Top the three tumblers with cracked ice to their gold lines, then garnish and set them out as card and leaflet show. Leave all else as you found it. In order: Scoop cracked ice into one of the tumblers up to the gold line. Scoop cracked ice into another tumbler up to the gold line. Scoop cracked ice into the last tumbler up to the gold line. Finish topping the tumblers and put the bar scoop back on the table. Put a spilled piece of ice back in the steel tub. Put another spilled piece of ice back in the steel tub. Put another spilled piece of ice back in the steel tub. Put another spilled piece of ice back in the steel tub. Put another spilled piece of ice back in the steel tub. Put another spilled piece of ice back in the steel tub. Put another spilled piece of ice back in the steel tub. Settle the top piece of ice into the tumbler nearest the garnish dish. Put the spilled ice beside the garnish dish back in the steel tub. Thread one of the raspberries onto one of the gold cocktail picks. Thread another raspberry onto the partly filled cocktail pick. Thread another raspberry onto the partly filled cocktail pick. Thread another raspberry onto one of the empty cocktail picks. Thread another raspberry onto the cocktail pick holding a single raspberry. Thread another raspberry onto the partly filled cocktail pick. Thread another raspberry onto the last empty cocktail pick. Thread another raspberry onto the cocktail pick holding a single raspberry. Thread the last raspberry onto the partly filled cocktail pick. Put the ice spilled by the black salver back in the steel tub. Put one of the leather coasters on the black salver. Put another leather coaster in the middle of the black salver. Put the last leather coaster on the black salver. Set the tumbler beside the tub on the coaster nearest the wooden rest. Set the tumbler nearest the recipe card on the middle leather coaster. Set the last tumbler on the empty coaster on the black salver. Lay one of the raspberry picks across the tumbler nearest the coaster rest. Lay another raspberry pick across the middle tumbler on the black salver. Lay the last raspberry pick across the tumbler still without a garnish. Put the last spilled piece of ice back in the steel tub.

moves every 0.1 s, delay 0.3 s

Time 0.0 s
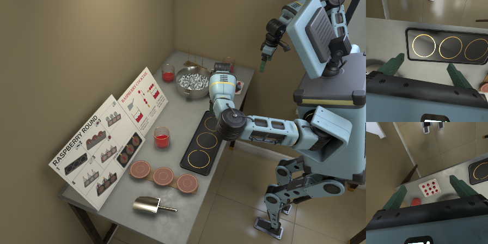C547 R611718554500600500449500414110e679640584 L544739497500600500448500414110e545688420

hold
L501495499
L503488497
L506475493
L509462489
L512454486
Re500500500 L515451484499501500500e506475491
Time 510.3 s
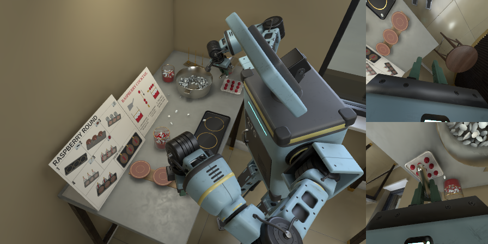C547 R564747576541588522427518566015e612667561 L500699358500600500521500402028e551658303

hold
hold
R495500505498500501500
R488499511497500502500
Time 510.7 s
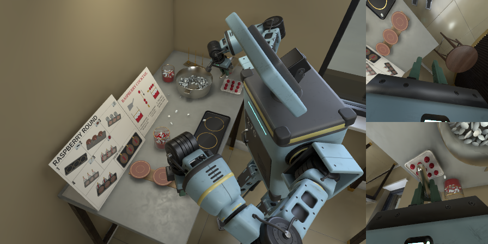C547 R565747577542588522427518566015e612667561 L499699358500600500521500402028e551658303

R481499519495500504500
R475500524493500505500e487510507
R475499524492501506500e487512507
R479497520491501507500
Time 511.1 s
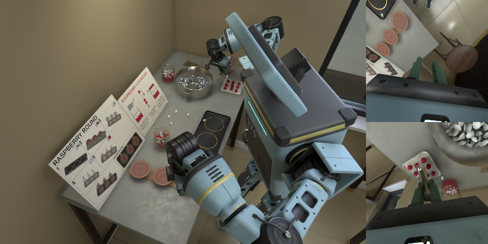C547 R562747580540590519426519565015e611668562 L499699358500600500521500402028e551658303

R488496513490500509500
R496495506489500509500
R501493503489500509500
R501492503489500509500
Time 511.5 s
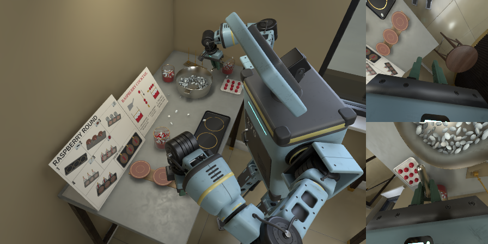C547 R552746590531595505425521563015e606672565 L499699359500600500521500402028e551658303

R501492503490500509500
R502492503490500508500
R503492503491500507500
R502493503492500507500e505509498
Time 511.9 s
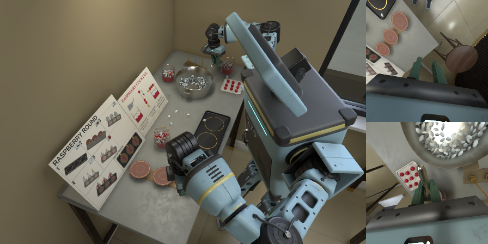C547 R552744591517598489422520559015e609674563 L499699358500600500521500402028e551658303

R502494503492500506500
R502494503493500506500
R502494503494500505500
R503495503495500504500
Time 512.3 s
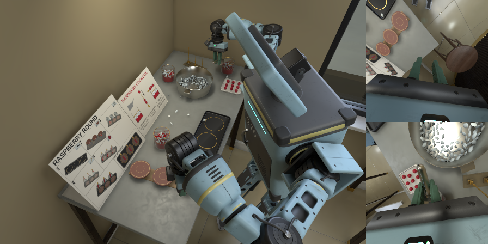C547 R553741592507597477420519557015e612677562 L499699358500600500521500402028e551658303

R502496502496500504500
R502496502496500503500
R502496503496500503500
R502496503496500503500
